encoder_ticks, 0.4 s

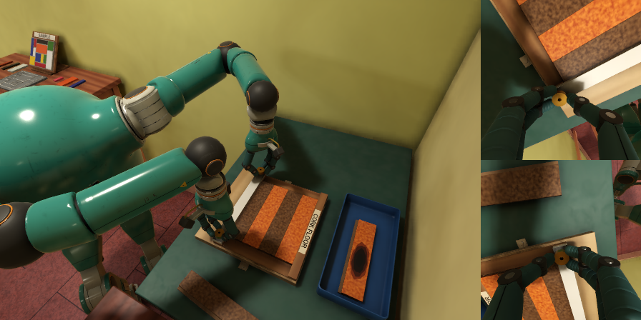R joints 135 -8 -70 56 92 -93 -108, 360 280 40, 0 0 -100, -93 -36 0, 14, tips 0 -17 145, 12 14 146, -12 15 146. L joints -43 70 79 134 99 -93 109, 236 473 38, -1 -1 -100, 1 -100 1, 14, tips 0 16 145, 12 -14 146, -12 -16 146. Torso joints 303. Base. Camera 700 172 585, -66 34 -68, 49 87 -5
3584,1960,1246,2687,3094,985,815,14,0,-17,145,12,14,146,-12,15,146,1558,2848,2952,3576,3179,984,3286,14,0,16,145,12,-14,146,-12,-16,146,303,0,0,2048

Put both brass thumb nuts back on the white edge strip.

3584,1964,1243,2695,3096,986,1434,0,0,-8,142,12,9,144,-12,9,144,1599,2838,2936,3577,3170,954,2675,0,0,11,143,12,-9,145,-12,-10,144,302,0,0,2048
